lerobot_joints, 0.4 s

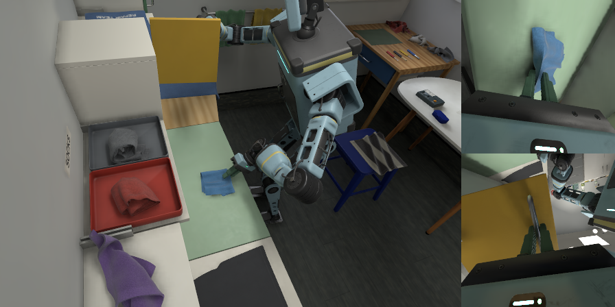R joints 74 47 -39 108 130 -62 -51, 453 -100 391, -10 98 -18, -100 -10 0, 10. L joints 72 58 -105 131 -8 -81 19, 389 271 27, 71 14 -69, 67 15 72, 13. Torso joints 443. Base. Camera 575 979 1012, -17 -64 -75, -98 15 10
{"right_j1.pos": 74.5, "right_j2.pos": 46.6, "right_j3.pos": -38.6, "right_j4.pos": 108.2, "right_j5.pos": 130.1, "right_j6.pos": -61.6, "right_j7.pos": -51.3, "right_grip.pos": 9, "left_j1.pos": 71.5, "left_j2.pos": 58.5, "left_j3.pos": -104.8, "left_j4.pos": 131.0, "left_j5.pos": -8.1, "left_j6.pos": -81.3, "left_j7.pos": 19.0, "left_grip.pos": 12, "t1.pos": 443.1, "forward.pos": 0.0, "left.pos": 0.0, "turn_left.pos": 0.0}

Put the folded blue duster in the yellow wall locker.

{"right_j1.pos": 74.6, "right_j2.pos": 46.4, "right_j3.pos": -38.7, "right_j4.pos": 107.8, "right_j5.pos": 130.1, "right_j6.pos": -61.6, "right_j7.pos": -51.2, "right_grip.pos": 0, "left_j1.pos": 71.1, "left_j2.pos": 61.4, "left_j3.pos": -105.0, "left_j4.pos": 131.4, "left_j5.pos": -9.3, "left_j6.pos": -78.9, "left_j7.pos": 19.2, "left_grip.pos": 12, "t1.pos": 443.1, "forward.pos": 0.0, "left.pos": -0.1, "turn_left.pos": 0.0}
